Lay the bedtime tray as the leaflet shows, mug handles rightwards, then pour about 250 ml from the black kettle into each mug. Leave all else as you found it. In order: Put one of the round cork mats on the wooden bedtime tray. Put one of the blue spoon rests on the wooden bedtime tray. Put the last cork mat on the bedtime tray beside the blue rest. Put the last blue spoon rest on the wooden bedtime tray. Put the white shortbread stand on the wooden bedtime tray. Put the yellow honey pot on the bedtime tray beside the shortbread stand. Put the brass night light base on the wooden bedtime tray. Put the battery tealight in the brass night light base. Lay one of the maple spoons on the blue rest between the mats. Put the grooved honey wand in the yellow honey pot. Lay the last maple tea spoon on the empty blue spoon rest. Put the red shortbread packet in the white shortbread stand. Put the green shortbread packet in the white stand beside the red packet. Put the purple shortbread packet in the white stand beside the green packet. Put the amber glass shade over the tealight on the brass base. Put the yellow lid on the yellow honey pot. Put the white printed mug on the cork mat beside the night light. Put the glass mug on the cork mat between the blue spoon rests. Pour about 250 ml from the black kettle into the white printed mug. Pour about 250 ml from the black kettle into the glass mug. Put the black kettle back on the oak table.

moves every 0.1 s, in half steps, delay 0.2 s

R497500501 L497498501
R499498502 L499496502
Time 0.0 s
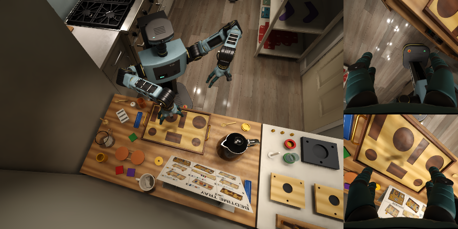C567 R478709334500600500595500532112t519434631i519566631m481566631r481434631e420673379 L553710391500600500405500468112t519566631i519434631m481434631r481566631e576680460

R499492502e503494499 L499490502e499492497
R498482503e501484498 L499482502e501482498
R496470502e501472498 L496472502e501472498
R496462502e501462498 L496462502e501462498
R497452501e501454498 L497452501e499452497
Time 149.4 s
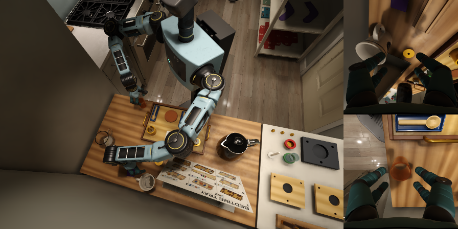C567 R422734379501600500474500404058t519463631i519537631m481537631r481464631e403656450 L434722269533593486500515599062t519539631i519461631m481462631r481539631e488651285

L457536494482588475500
L457536494482590475500
L459536494482590475500
L459536494482590475500
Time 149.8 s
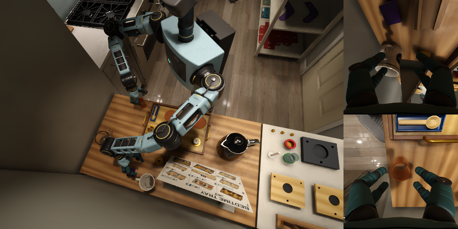C567 R422734379501600500474500404058t519463631i519537631m481537631r481464631e403656450 L427728268534587464544519588062t519539631i519461631m481462631r481539631e481653291

L462538493482590475500
L462538493484590473500
L462538493485588474500
L465534492484584476500
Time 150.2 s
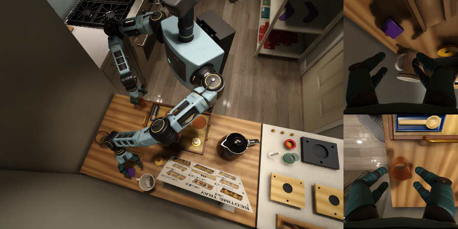C567 R422734379501600500474500404058t519463631i519537631m481537631r481464631e403656450 L420734266522578442583516553062t519539631i519461631m481462631r481539631e477657297

L468532494487576480500
L477532495491558485500
L487530499495536490500
L494522499496518495500
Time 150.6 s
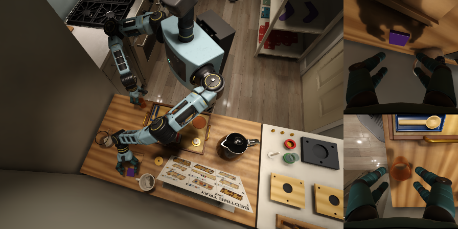C567 R422734379501600500474500404058t519463631i519537631m481537631r481464631e403656450 L412741264499570429600503503062t519539631i519461631m481462631r481539631e476659298

hold
hold
hold
hold
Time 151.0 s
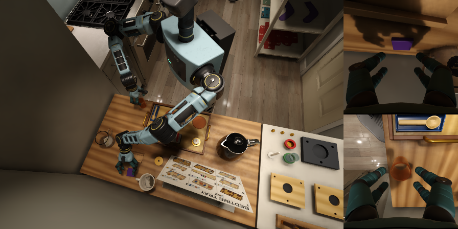C567 R422734379501600500474500404058t519463631i519537631m481537631r481464631e403656450 L411744264494569428600500491062t519539631i519461631m481462631r481539631e476661299

hold
hold
R503500499 L504498500
R504500498 L506498499
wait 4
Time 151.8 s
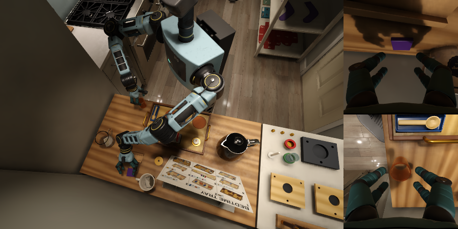C567 R422734379501600500474500404058t519463631i519537631m481537631r481464631e403656449 L411744263494569428600500491062t519539631i519461631m481462631r481539631e476660298

R504512500t500502500i500497500m500497500r500503500 L504514500502502501500
R506526501t500505500i500493500m500492500r500508500 L506530501503504499500
R506536501501500503500t500502500i500497500m500497500r500503500 L508540503
R504536500t500505499i500493499m500493499r500507499 L506540501t500494500i500506500m500506500r500494500
R502534501t500499500i500501500m500502500r500498500 L504528500t500499500i500502500m500502500r500498500
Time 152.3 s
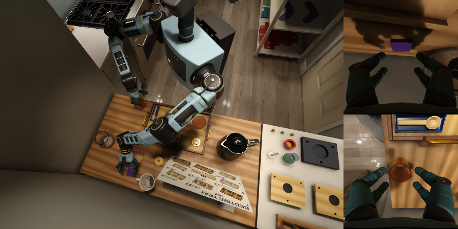C567 R422736379501600500474500404052t519466631i519534631m481533631r481467631e403657448 L411747263493570428599500490062t519539631i519461631m481462631r481539631e476663299

R502530501500500500500t500506500i500495500m500495500r500505500 L503516502t500495500i500508500m500508500r500492500
R502522501i500495500 Lt500495500i500505500m500505500r500495500
Ri500495500 Li500505500m500505500r500495500
Rt500505500i500495500m500501500r500499500 Lt500495500i500505500m500505500r500495500
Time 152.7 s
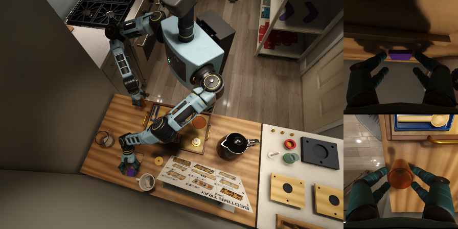C567 R422741378500600500474500404048t519467631i519531631m481531631r481469631e404659447 L412752263493570429599500489055t519536631i519465631m481465631r481536631e476665301

R503502499t500505500i500499500 Lt500495500i500505500r500495500
Rt500502499i500496499m500495499r500505499 Lt500498500i500503500r500497500
Rt500502499i500494499m500492499r500507499 Lt500496499i500508499m500505499r500494499
Ri500495499m500493499r500506499
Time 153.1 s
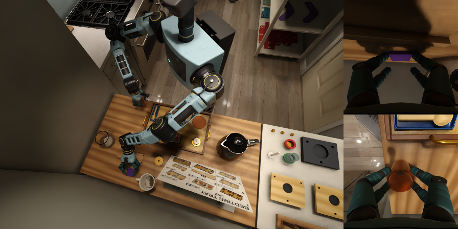C567 R423743379500600500474500404038t519473631i519527631m481530631r481470631e404660447 L412752263492570429599500489046t519530631i519468631m481471631r481529631e476666301

Lt500495499i500510498m500506499r500494499
Rm500495499 Lt500495499
hold
Rt500503499i500495499m500494499r500506499 L505486503
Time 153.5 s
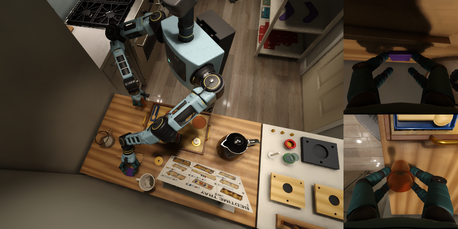C567 R423743378500600500474500404037t519473631i519526631m481528631r481471631e404660447 L412752263492570429599500489044t519529631i519469631m481476630r481523630e476666301

R502500501i500494499 L509464505
L520448517501496503500i500508499m500499500r500501500
Rt500503500r500507499 L536444536502486504500t500496499i500507499
L545456545505466510500i500508499
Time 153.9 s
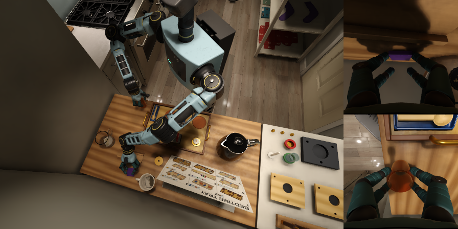C567 R423743378500600500474500404037t519473630i519526631m481528631r481471631e404660447 L412749264492570429599500489044t519529631i519469631m481478630r481522630e477662298

L540470541511442516500t500495500i500509499m500501500r500499500
Ri500496499r500505499 L531482533514422523500
Rt500502499m500495499 L527490528516412524500
L525492527518408525500t500494499
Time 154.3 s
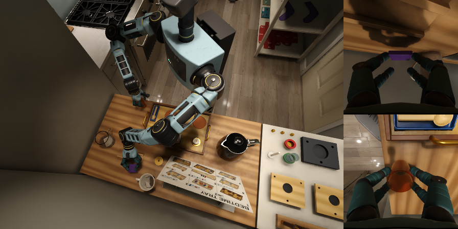C567 R423743379500600500474500404037t519473631i519526631m481528631r481472631e404660447 L419742270502572431599507510044t519529631i519469631m481478630r481522630e478657295

Ri500496499 L528492527516408527500t500495499i500507499m500499500r500501500
Rt500502500 L530492528516408527500t500496499m500498500r500502500
Rt500503500 L533490530516408527500i500506499r500503500
Ri500495499m500494499r500506499 L535490531518408525500t500497499m500498500
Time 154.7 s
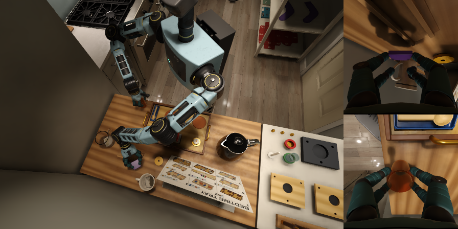C567 R422743379500600500474500404037t519473630i519526631m481528631r481471631e404660447 L423741275523580445579517559044t519529631i519469631m481478630r481522630e477660297

Rr500507499 L537490532518408525500t500495499i500508499m500501500r500499500
L538492530518408525500i500509498
Rt500502500i500496500m500495500r500505500 L538492530516408527500m500502500
L539492531516408527500r500498500
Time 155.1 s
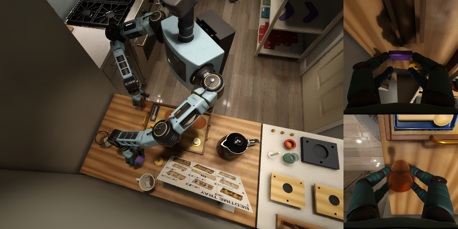C567 R423743379500600500474500404037t519473631i519526631m481528631r481471631e404660447 L428740280533588465542519589044t519529631i519469631m481477630r481524630e480660294

Ri500496499 L539490531516408527500t500494499
Rm500495499 L541490532518406525500
Rt500503500i500495499m500494499r500506499 L540490534519406526500
Ri500496499m500495499 L541492537510408522500
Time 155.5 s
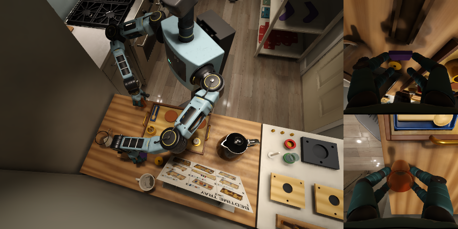C567 R423743378500600500474500404037t519473631i519526631m481528631r481471631e404660447 L435739286528596494483511598044t519529631i519470631m481478630r481522630e492659283

Rr500505499 L542492538493408515500
Rr500506499 L541492540481408505500
Rt500502499r500505499 L540492541473408498500
L539492543470408495500
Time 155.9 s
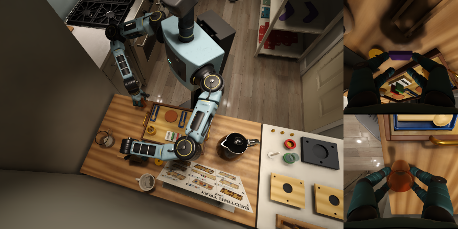C567 R423743378500600500474500404037t519473631i519526631m481528631r481471631e404660447 L441738292516598508435504576044t519529631i519470631m481479630r481521630e504658277

L538494542468408494500
L538494542468408494500t500495499i500508499m500499500r500501500
L539494540468408494500
L540492541468408494500
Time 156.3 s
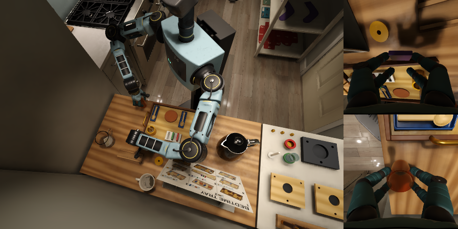C567 R423743378500600500474500404037t519473631i519526631m481528631r481471631e404660447 L447737299516599499406515532044t519529631i519470631m481479630r481521630e507658276

L540492541469406493500
L539494543468406494500m500501500e484504507
L539494543468408494500r500499500e480506509
L540494541468408494500e480506509
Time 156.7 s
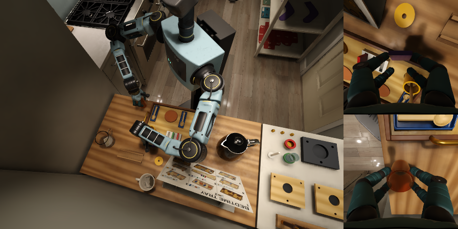C567 R423743378500600500474500404037t519473631i519526631m481528631r481471631e404660447 L453736305522597491405519477044t519529631i519469631m481478630r481522630e505659276

L540492541469408493500
L539494540471408494500
L535498538471410494500
L529502532473420495500
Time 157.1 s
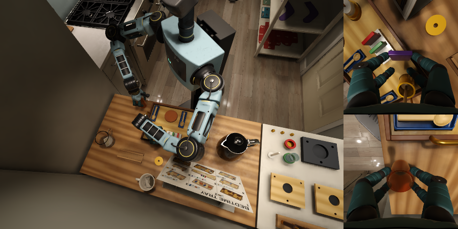C567 R423743378500600500474500404037t519473631i519526631m481528631r481471631e404660447 L459735311529595488425514435044t519529631i519469631m481479630r481521630e503660277

L525508525477436495500
L519516519485456498500
L513526513492476497500
L509526508
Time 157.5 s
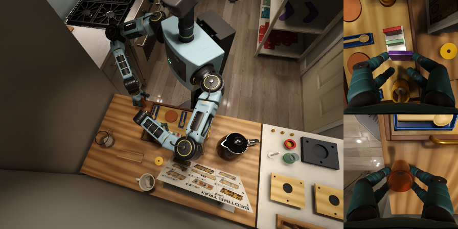C567 R423743378500600500474500404037t519473631i519526631m481528631r481471631e404660447 L464735317537592489463503407044t519529631i519469631m481479630r481521630e502662279

Lt500496500i500507499m500498500r500502500
L503508502
hold
hold
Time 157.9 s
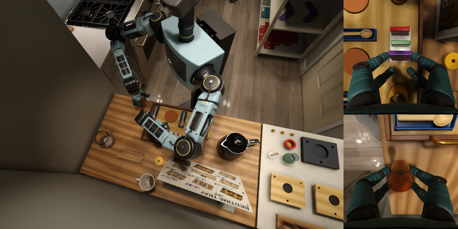C567 R423743378500600500474500404037t519473631i519526631m481528631r481471631e404660447 L466739318540591490473501404044t519529631i519469631m481478630r481522630e501665280

hold
hold
hold
L501500503
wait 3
L504504500499500502500
L509508501
L512512500
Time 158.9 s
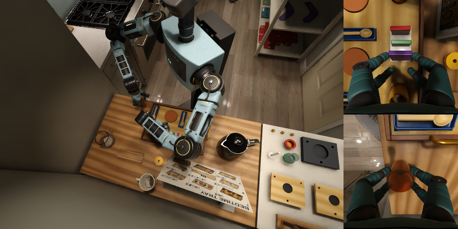C567 R423743378500600500474500404037t519473631i519526631m481528631r481471631e404660447 L466740318539591490473501404044t519529631i519469631m481477630r481523630e501665280

L514512500499500502500
L513510498
L513510498
L507508500
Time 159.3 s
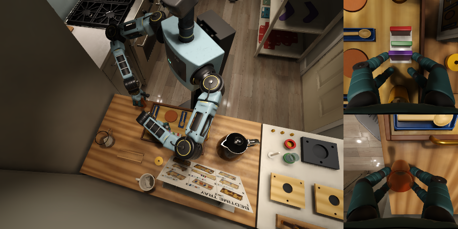C567 R423743378500600500474500404037t519473631i519526631m481528631r481471631e404660447 L467742318539592489473500404044t519529631i519469631m481477630r481523630e503665279

L499506502
L491506504
L485506505
L484506507
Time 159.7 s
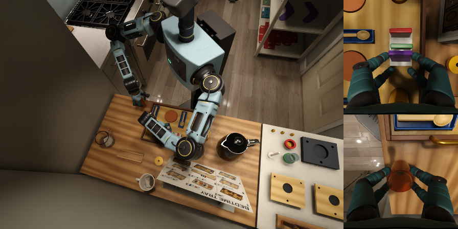C567 R423743378500600500474500404037t519473631i519526631m481528631r481471631e404660447 L468743318538592489473500404044t519529631i519469631m481477630r481523630e502666279

L484506507
Rm501494499r501507499 L487506506
Ri501496500m501495499r501506499 L490506505
Ri501497500m501495499r501505499 L493504503
